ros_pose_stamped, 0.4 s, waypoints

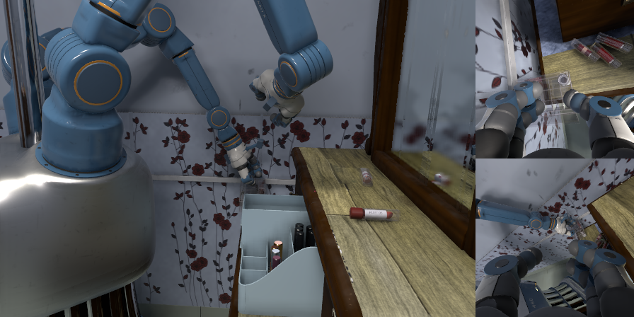R 414 -228 375, 46 79 -40, 46 -60 -66, 33, tips 0 -28 116, 15 27 117, -16 27 117. L 591 14 111, 41 -28 -87, -77 -61 -16, 25, tips 0 23 114, 15 -25 117, -14 -25 117. Camera -226 -842 473, 64 73 -25, 75 -66 2
right_pose: {position: {x: 0.4137, y: -0.2278, z: 0.3746}, orientation: {x: -0.831, y: -0.101, z: -0.330, w: 0.436}}
right_gripper: {position: 0.0326}
right_thumb: {thumb_x: 0.0000, thumb_y: -0.0282, thumb_z: 0.1157}
right_index: {index_x: 0.0153, index_y: 0.0269, index_z: 0.1173}
right_middle: {middle_x: -0.0155, middle_y: 0.0273, middle_z: 0.1172}
left_pose: {position: {x: 0.5912, y: 0.0143, z: 0.1114}, orientation: {x: 0.861, y: -0.439, z: 0.255, w: 0.035}}
left_gripper: {position: 0.0254}
left_thumb: {thumb_x: 0.0000, thumb_y: 0.0228, thumb_z: 0.1140}
left_index: {index_x: 0.0148, index_y: -0.0250, index_z: 0.1172}
left_middle: {middle_x: -0.0142, middle_y: -0.0253, middle_z: 0.1170}

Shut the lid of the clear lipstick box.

right_pose: {position: {x: 0.4146, y: -0.2279, z: 0.3743}, orientation: {x: -0.831, y: -0.100, z: -0.329, w: 0.436}}
right_thumb: {thumb_x: 0.0000, thumb_y: -0.0281, thumb_z: 0.1158}
right_index: {index_x: 0.0153, index_y: 0.0267, index_z: 0.1173}
right_middle: {middle_x: -0.0155, middle_y: 0.0283, middle_z: 0.1176}
left_pose: {position: {x: 0.5929, y: 0.0050, z: 0.1040}, orientation: {x: 0.862, y: -0.439, z: 0.253, w: 0.034}}
left_gripper: {position: 0.0356}
left_thumb: {thumb_x: 0.0000, thumb_y: 0.0335, thumb_z: 0.1182}
left_index: {index_x: 0.0148, index_y: -0.0248, index_z: 0.1171}
left_middle: {middle_x: -0.0162, middle_y: -0.0253, middle_z: 0.1180}
